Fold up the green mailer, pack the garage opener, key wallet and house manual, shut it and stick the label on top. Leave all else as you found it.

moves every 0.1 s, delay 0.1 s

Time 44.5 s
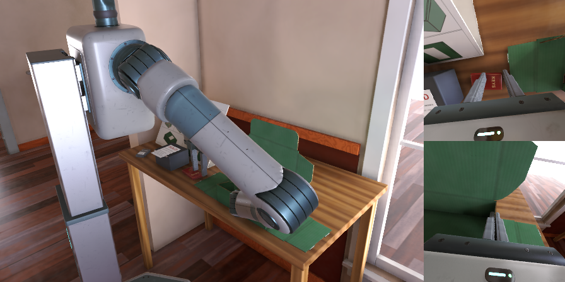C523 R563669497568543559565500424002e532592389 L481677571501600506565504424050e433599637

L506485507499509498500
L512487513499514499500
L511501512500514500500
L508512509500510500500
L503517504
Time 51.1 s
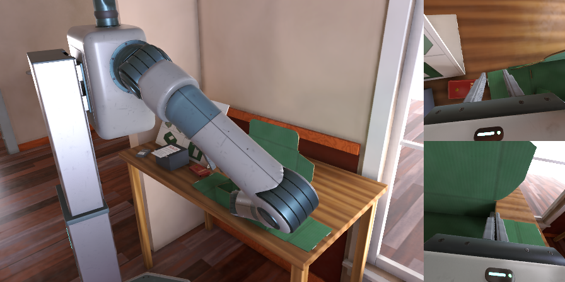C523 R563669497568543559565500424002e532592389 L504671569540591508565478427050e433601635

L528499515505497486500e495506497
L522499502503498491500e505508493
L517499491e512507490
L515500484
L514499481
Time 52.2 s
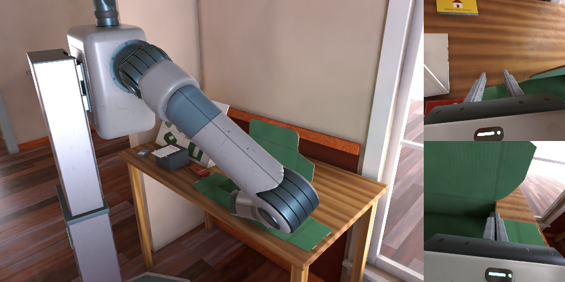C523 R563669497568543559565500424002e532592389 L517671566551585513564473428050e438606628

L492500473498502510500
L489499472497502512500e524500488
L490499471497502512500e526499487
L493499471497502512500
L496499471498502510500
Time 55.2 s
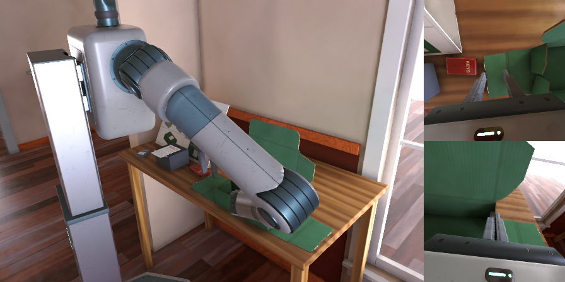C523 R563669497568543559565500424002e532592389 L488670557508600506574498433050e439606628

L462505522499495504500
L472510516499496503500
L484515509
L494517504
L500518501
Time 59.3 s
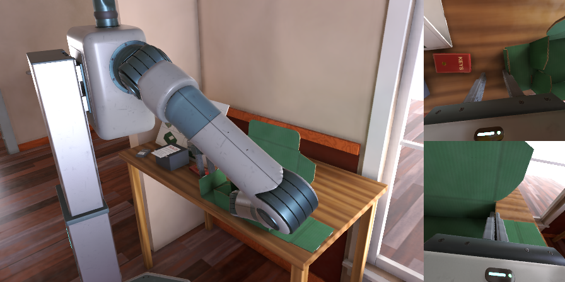C523 R563669497569542558565499424002e532592389 L490674550513599494570487430049e438609627

L504489495500499494500
L506487494499499494500
L508487492498500494500
L510486491497500493500
L512486489497500492500
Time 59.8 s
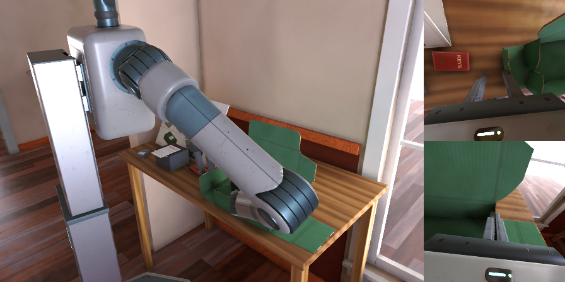C523 R564669496570542558564499423002e532592389 L491669548519598492570481432048e437609627

L513486487497500492500
L514488486497499491500
L511491488497499492500e500502497
L507494492498499494500
hold
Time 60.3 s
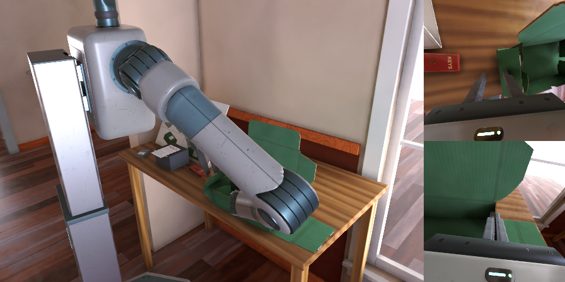C523 R564669496569542558565499424002e532592389 L496664542529595488568471433049e438610625

hold
hold
R496501501502499500500 L503498494499499497500
R496501501502499499500 L508495487499497494500
R496501501503499498500 L510494481498497492500
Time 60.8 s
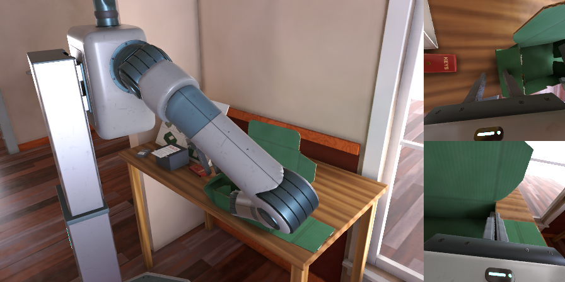C523 R564669496569542558565499424002e532592389 L497663541532594487568468434050e438611624

R496501500504499498500 L512494479498497492500
L515495478498498491500e508510485
L520495477499498491500
L524498476501497491500
L527502475504496492500
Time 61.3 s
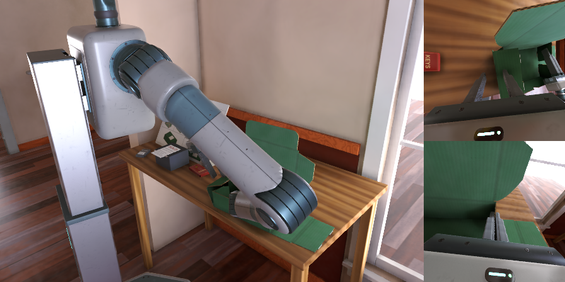C523 R563669497569542559565500424002e532592389 L504660532545588486566457438050e442616616

L524506478509496495500
L519509483514496499500
L512511489517496503500e537505458
L507512494519496504500e535502460
L503512498519496504500
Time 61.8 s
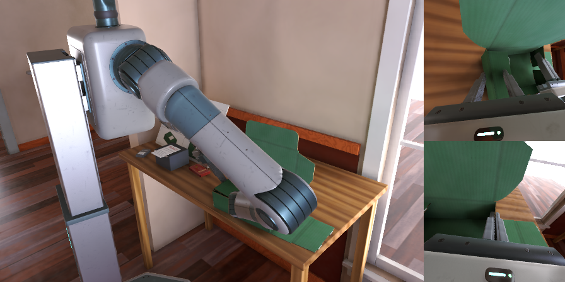C523 R563669497569542559565500424002e532593389 L513664523549587504568465435050e455621598

L500513500519497504500
L497517502519497505500
L494522504519498506500
L489529509518499510500e513501478
L484535514516500513500e519491489
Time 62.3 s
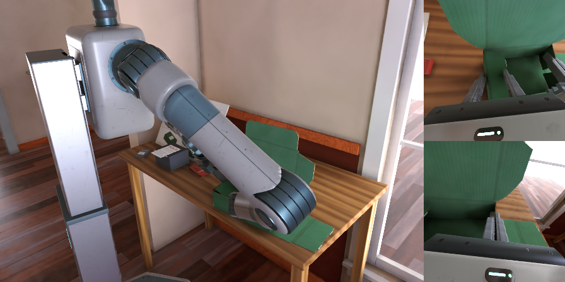C523 R563669497569541559565500424002e532593389 L514664522548582530572483432052e464621583

L483536515512500514500e517490496
R501500501500500500500 L501500501499500500507e497502500
hold
hold
hold
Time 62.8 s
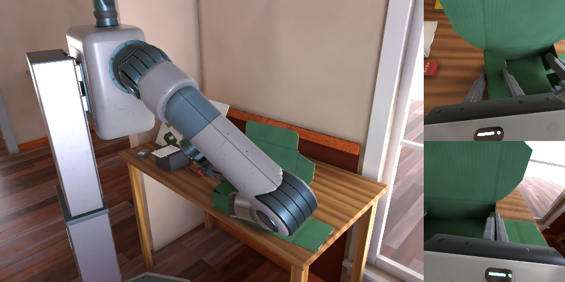C523 R563669497570541559565499424002e532593389 L514664522548581533572485432051e466620582

hold
L499493500e527473507
L499484500e544455510
L496474502497500504500e546448514
L490468503494500509500e533455518
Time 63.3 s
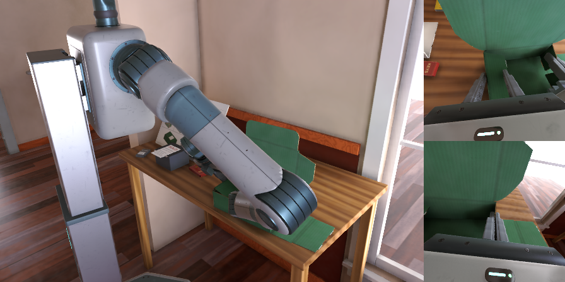C523 R563669497569542559565500424002e532593389 L514661522548581534572486432050e477609585

L484465505490500513500e523458524
L480465505488500516500e519457528
L480469503487500518500e515458528
L482473500488500519500e512461525
L488480493488500519500e511466517
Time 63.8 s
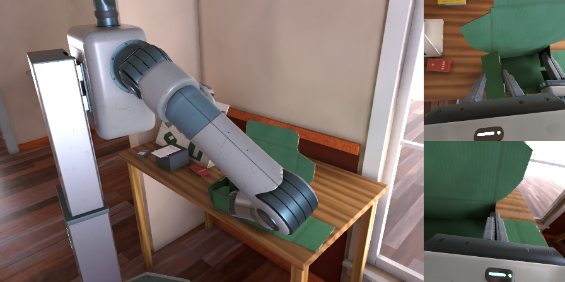C523 R563669497569541559565499424002e532593389 L508647524530593521574491433050e485590595

L495487486489500520500e512470508
L499494485492500515500e510479502
L501497490495500509500e506488500
L499499497498500503500
hold
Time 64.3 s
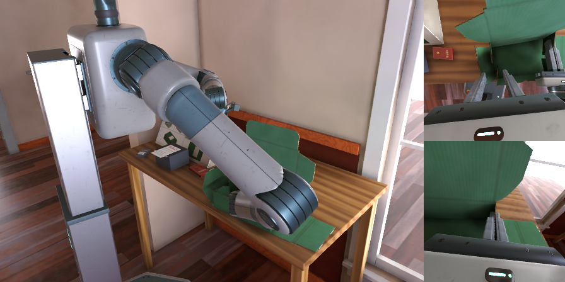C523 R563669497569542559565499424002e532593389 L506643519507599510575501434050e489582597

hold
R499501500 L500514498499499500476e502496501
L501529496498499501500e500499501
R499502499 L502541496497499501500e496508499
L501544497
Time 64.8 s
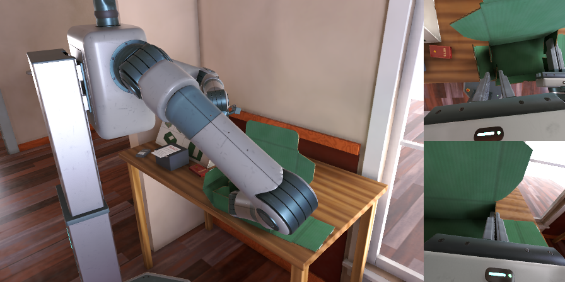C523 R563669497569541559565499424002e532593389 L507649519507599508575500434026e489582597

L499545499
L499545500
L498544501
R499503499 L495540503
L491529507e489513504
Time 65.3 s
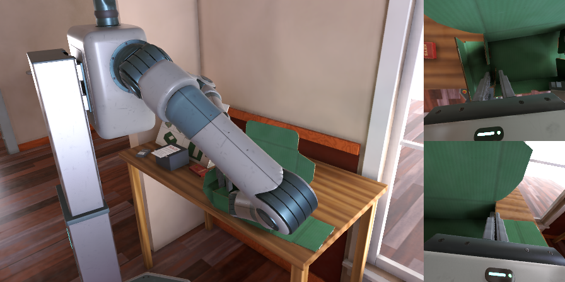C523 R563669497569541559565499424002e532593389 L507669518506600507576500435026e483593596

L486518511
L484510513
L482507514
L483505513
L484504512
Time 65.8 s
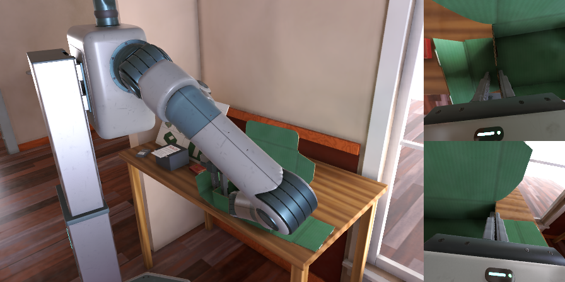C523 R563669497569541559565499424002e532593389 L501676523506600506576499435026e478596601

L489502508
hold
hold
L500499500
L505497495
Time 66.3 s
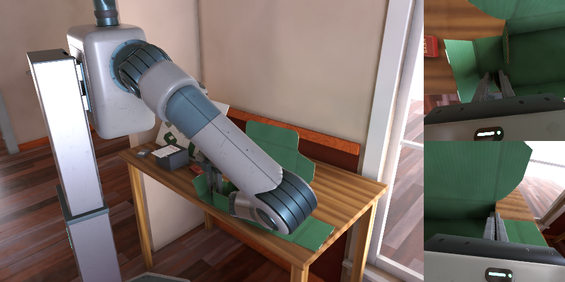C523 R563669497569541559565499424002e532593389 L498677526506600506576499435026e477596603

L511493491
L515489487e514492487
L516484487
L512472489
L508459493
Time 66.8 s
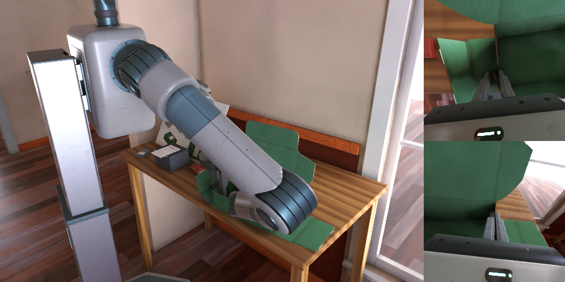C523 R563669497569541559565499424002e532593389 L503673521506600507576500434026e482593599

L504449497e516474502
L501444498e516470503
L500443500e516468503
L500445500
L499463500
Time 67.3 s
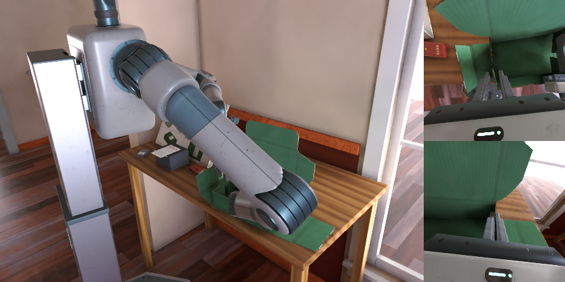C523 R563669497569541559565499424002e532593389 L505650520507600506576499434026e489581600

L499481500
hold
hold
hold
hold
hold
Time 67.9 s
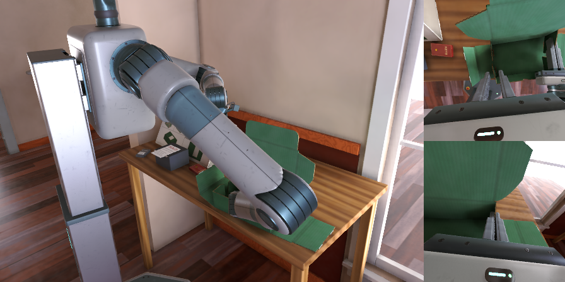C523 R563669497569541559565499424002e532593389 L505643520506600507576500434026e490578599

hold
L500500500
hold
hold
L499500500
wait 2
L486503517498500501524
L473507533496500501500
L462510546495500502500
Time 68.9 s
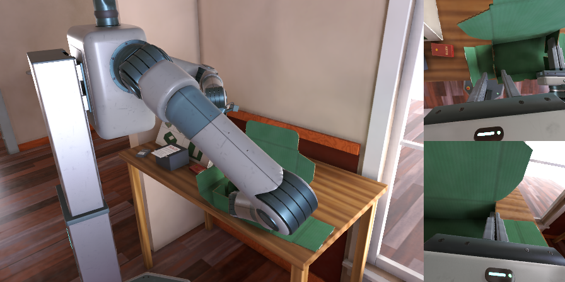C523 R563669497569541559565499424002e532593389 L501644524505600505576499435050e486579606

L460510548494500502500
L459510546494500501500e447501556
L459512544494500500500
L459516538495500498500
L463522532495500495500
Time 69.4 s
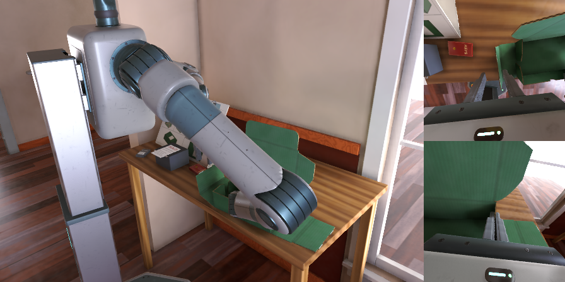C523 R563669497570541559565499424002e532593389 L484650545505600495575493435050e462582631

L476531519495500491500
L491539507495500489500
L502543497495499487500e460528503
L508540493496499487500
L514528488498499489500
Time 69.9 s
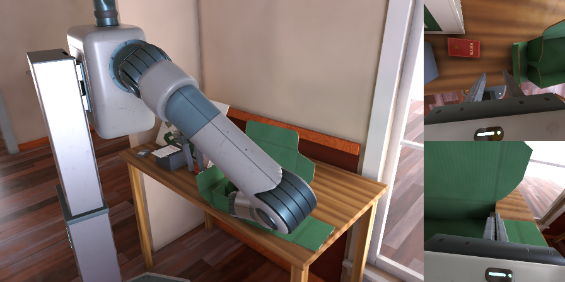C523 R563669497570541559565499424002e532593389 L480666549521597487573476436050e440592638

L520514484500499492500
L523502482
L521495484501499498500
L518490486501499498500
L514488489501499498500e519499490
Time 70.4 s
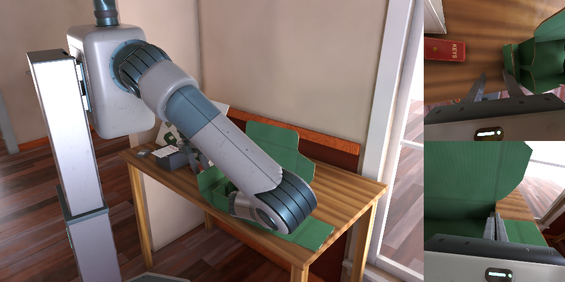C523 R563669497570541559565499424002e532593389 L488669542528595488572471437050e445598631

L514488489500499497500e518498491
L515488488500499496500
L515489488500499495500
L516490487500499494500
L516492487500498493500
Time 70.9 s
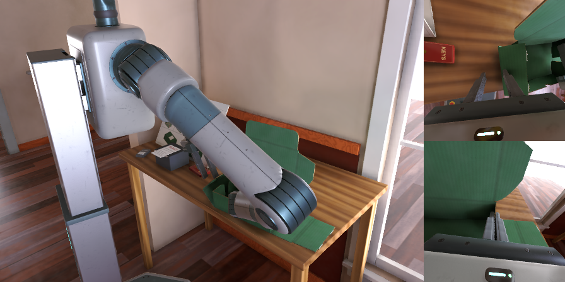C523 R563669497570541559565499424002e532593389 L495663537534593488571466438050e451599627

L517494486499498492500
L520495484499498491500e508509487
L523496481499498491500e511509484
L526498478501497491500e518512475
L527502477504496492500e522515467
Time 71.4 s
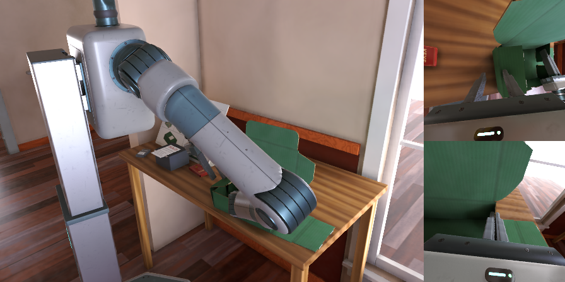C523 R563669497570541559565499424002e532593389 L504661529547588488568456441050e456603619

L525506480510496496500
L520509484514496500500
L513511490517496504500
L506512495518496505500
L502512498518496505500e527503458
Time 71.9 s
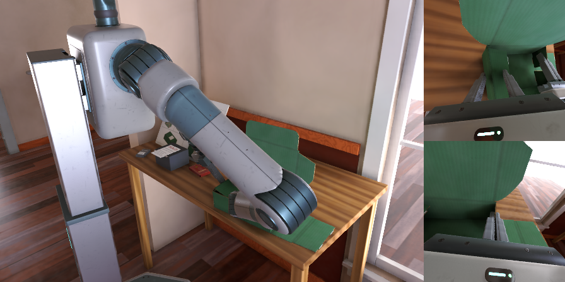C523 R563669497570541559565499424002e532593389 L512665522548587509571467438051e468608600

L499513500518497505500
L497515502518497506500
L496515503518498506500
L491515507517499506500
L487515510515500507500
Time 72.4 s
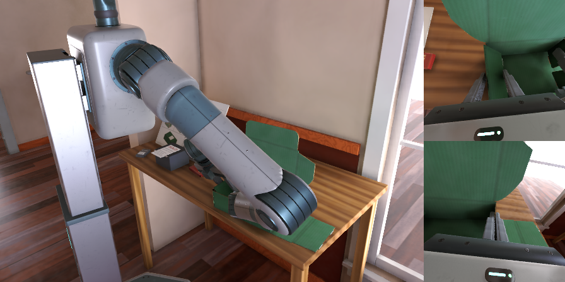C523 R563669497570541559565499424002e532593389 L512671523541584535575490435050e476610583

L488511509510500506500
L493506505
hold
hold
hold
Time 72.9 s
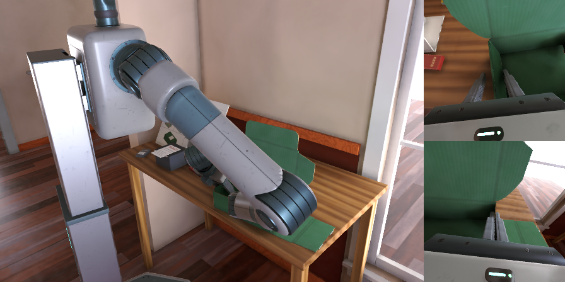C523 R563669497570541559565499424002e532593389 L509674525537582542575500434050e476611580

hold
hold
hold
L498500501500500500460
L498500501500500500460
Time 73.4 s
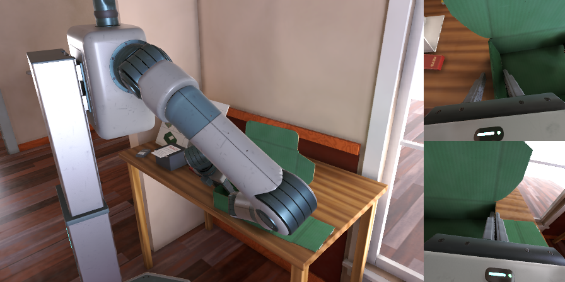C523 R563669497570541559565499424002e532593389 L509674525537583542575500434050e476611580

L498500501500500500460
L497500502500499501487
hold
hold
hold
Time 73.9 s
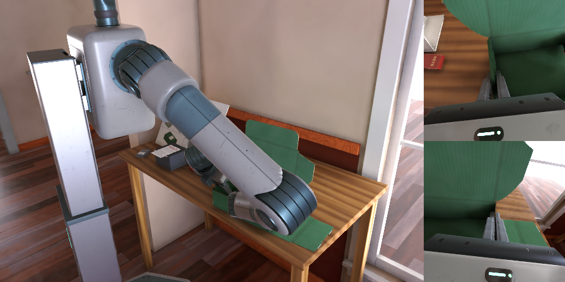C523 R562669497569541560565500424002e532593389 L509674525537583543576500435011e475612580

hold
hold
hold
hold
hold
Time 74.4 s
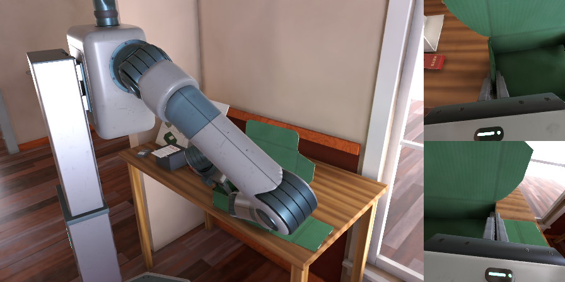C523 R562669497569541560565500424002e532593389 L509674525537583542576500435010e475612580

hold
R501502498499501500518
hold
R499502498
R497492498501500499500
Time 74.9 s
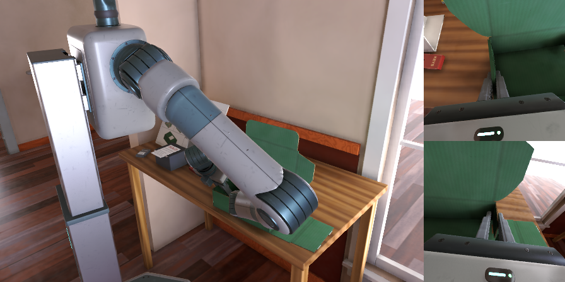C523 R563669497569542558565499424020e532593389 L509674525537583542576500435010e475612580

R496478496
R495465495
R495460495
R491467499497499503500
R485478503493497509500e511477497
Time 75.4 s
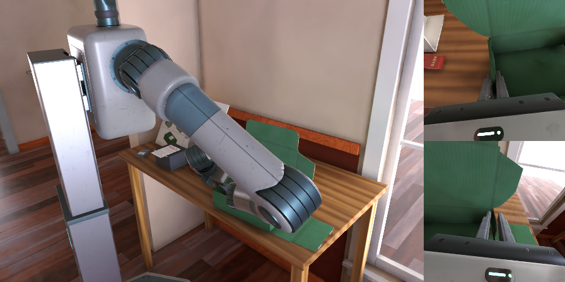C523 R561657495569543559565500424020e532586384 L509674525536583543576500435009e475612580

R480487507489496513500
R477491507488495515500
R476492508487495516500
R476492507487495516500
R475492507487494516500
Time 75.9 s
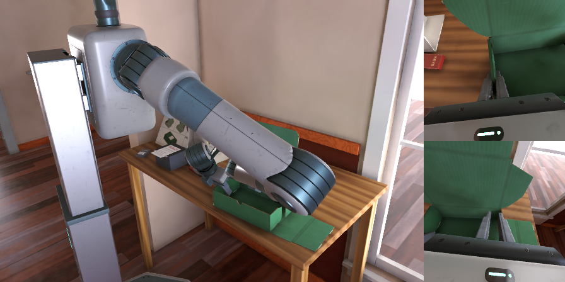C523 R552652498553566553570502428020e539578386 L509674525536583543576500435009e475612580

R475492507487494516500
R474492508487495517500
R473492510487495517500e524484528
R470493514488495517500e525487535
R467494519488495517500e526490542 Le503497501
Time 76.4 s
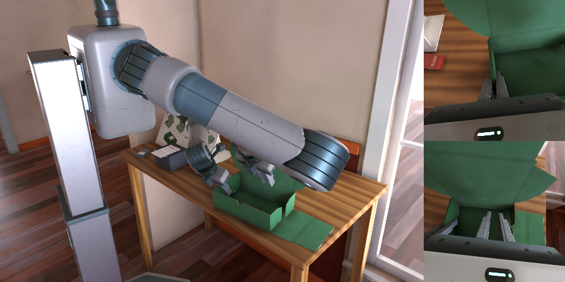C523 R541649502529586542574508433020e549571396 L509674525536583543576500435009e475612580

R463496527489496517500e525498551
R460498535490496518500e523502560
R458501542491496517500e521506565
R457502545492497517500e516509567
R457504546493497516500e511510566
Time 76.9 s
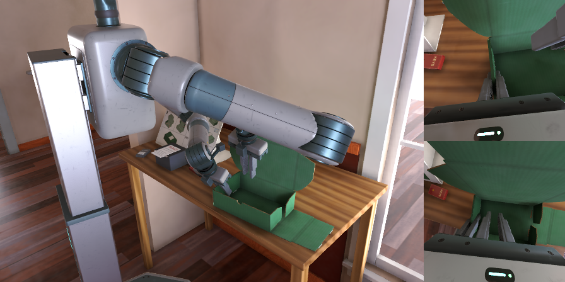C523 R525649518502595530575519436020e559572423 L509674525536583543576500435009e476611580

R459506545494497516500e506511562
R466515536495497513500e501513549
R476525525497498509500
R486528513498499505500
R493523505
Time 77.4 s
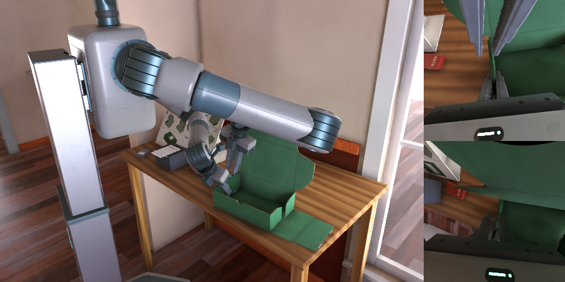C523 R512657533484596523573528437020e560579443 L509674525536583543576500435009e476611580

R497516501
R499514499
R499516499
R499520499
R499522499
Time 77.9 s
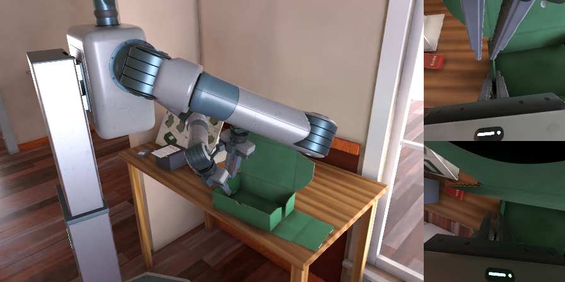C523 R512659534483596523573528437019e559581443 L509674525537583542576500435009e476611580

hold
hold
R499522500
R499523500 L500498500500500500503
hold
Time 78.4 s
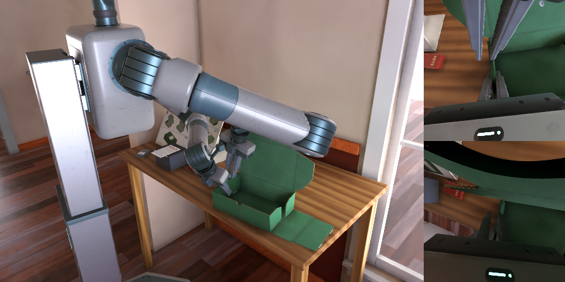C523 R512660534483596523573528437019e559581443 L509674525537583543576500435012e476611580

hold
hold
hold
hold
hold
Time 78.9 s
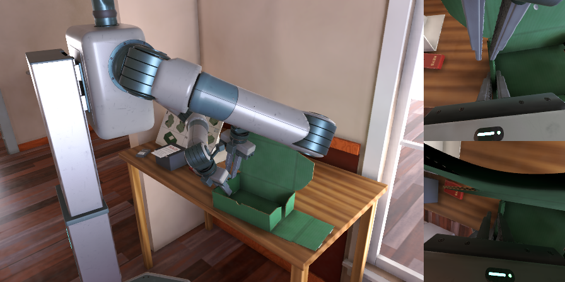C523 R512660534483596522573528437019e559581444 L509674525537583543576500435012e476611580

hold
hold
L500499502
hold
hold
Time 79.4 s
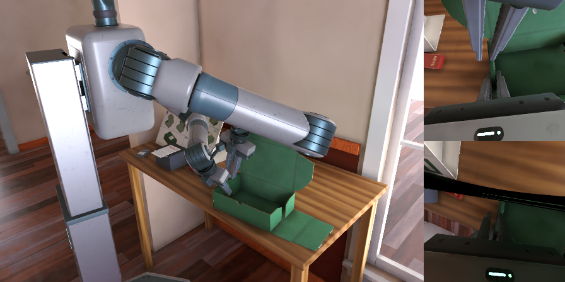C523 R512660534482596522573528437019e559581444 L509674525537583543576500435012e476611581

hold
R499521499 L500500501
hold
R499519499 L500500501500500500495
R499509499
R499497500
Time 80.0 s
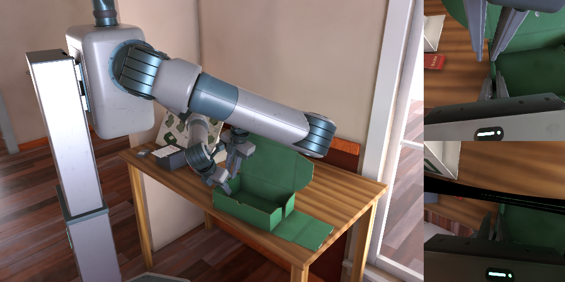C523 R512660534483596522573528437019e559581443 L509674525537583543576500435009e476611581

R499484500
R499474500 L500500501500500500497
R498476499
R498487499
hold
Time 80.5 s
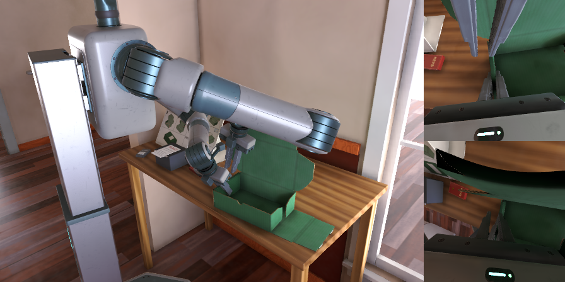C523 R512653533483596523573528437020e561578443 L509674525537583543576500435009e476611580

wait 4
L498500500
R498501500
hold
L498500500
hold
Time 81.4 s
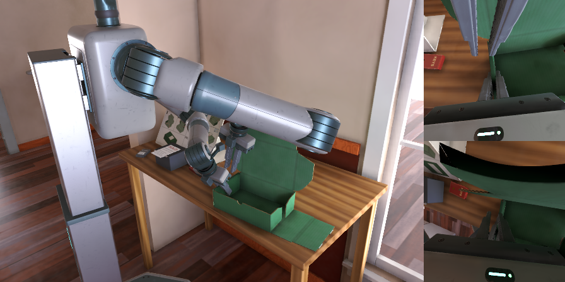C523 R512653533483596523573528437020e560578443 L509674525537583543576500435009e476611580

hold
R520499490498503497530e503490490 L506500511500503500500
R542499479496506494500e505482477 L513500523500505500500
R558498471495508491500e506476469 L518500532500506500500
R560498470495508491500 L519500534500506500500
R560497470495507491500 L519500534500506500500
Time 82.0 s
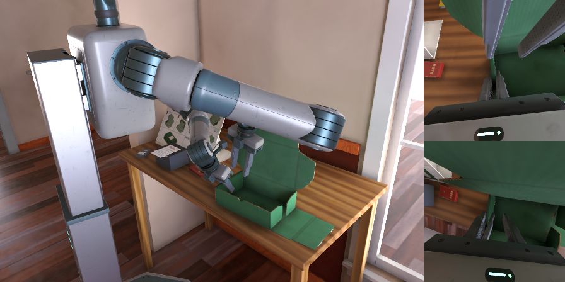C523 R526653526491598520570520431050e562571433 L514674532539583540572500430009e476606590

R560497469494507491500 L519500535500506500500
R560497469494508491500 L519500534500505500500e497480531
R559498469494508491500 L519500534500505500500e497479530
R557501467495506493500 L519500533500506500500e497480528
R555504464495505495500 L519500534500506500504e495481528
